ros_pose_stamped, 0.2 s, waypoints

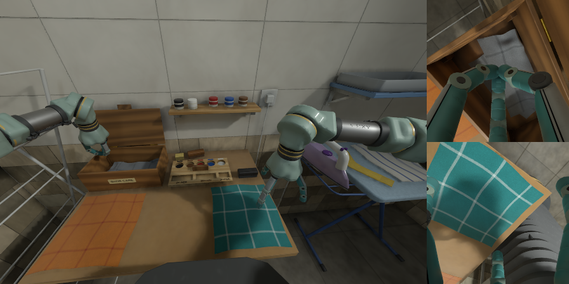R 406 -225 143, 0 0 -100, -100 -9 0, 142, tips 0 -82 147, 71 41 147, -71 41 147. L 645 455 145, 22 20 -96, 97 1 22, 0, tips 0 9 147, 6 -3 147, -7 -3 147. Base. Head -3 33. Camera 115 -6 532, 83 -5 -55, -6 -100 0
right_pose: {position: {x: 0.4055, y: -0.2251, z: 0.1430}, orientation: {x: -0.738, y: 0.675, z: 0.001, w: 0.001}}
right_gripper: {position: 0.1421}
right_thumb: {thumb_x: 0.0000, thumb_y: -0.0821, thumb_z: 0.1467}
right_index: {index_x: 0.0710, index_y: 0.0407, index_z: 0.1467}
right_middle: {middle_x: -0.0714, middle_y: 0.0409, middle_z: 0.1470}
left_pose: {position: {x: 0.6455, y: 0.4552, z: 0.1449}, orientation: {x: 0.689, y: 0.709, z: 0.148, w: 0.010}}
left_gripper: {position: 0.0000}
left_thumb: {thumb_x: 0.0000, thumb_y: 0.0085, thumb_z: 0.1468}
left_index: {index_x: 0.0061, index_y: -0.0027, index_z: 0.1470}
left_middle: {middle_x: -0.0069, middle_y: -0.0028, middle_z: 0.1467}
base: {forward: 0.0000, left: 0.0000, turn_left: 0.000}
head: {pan: -0.058, tilt: 0.579}

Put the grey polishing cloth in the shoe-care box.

right_pose: {position: {x: 0.4056, y: -0.2245, z: 0.1432}, orientation: {x: -0.738, y: 0.675, z: 0.001, w: 0.001}}
right_thumb: {thumb_x: 0.0000, thumb_y: -0.0816, thumb_z: 0.1468}
right_index: {index_x: 0.0710, index_y: 0.0405, index_z: 0.1468}
right_middle: {middle_x: -0.0714, middle_y: 0.0407, middle_z: 0.1471}
left_pose: {position: {x: 0.6325, y: 0.4776, z: 0.1441}, orientation: {x: 0.678, y: 0.720, z: 0.148, w: 0.008}}
left_gripper: {position: 0.0005}
left_thumb: {thumb_x: 0.0000, thumb_y: 0.0041, thumb_z: 0.1445}
left_index: {index_x: 0.0021, index_y: 0.0002, index_z: 0.1443}
left_middle: {middle_x: -0.0021, middle_y: -0.0003, middle_z: 0.1443}
base: {forward: -0.0016, left: -0.0011, turn_left: -0.022}
